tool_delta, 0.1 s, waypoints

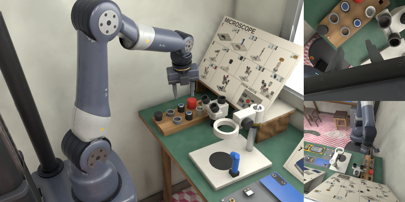R 88 586 877, 7 99 12, 99 -8 7, 52. Base. Camera 766, -3 57 82, 100 6 0

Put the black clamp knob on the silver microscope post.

R508486508502498490500 B500500500
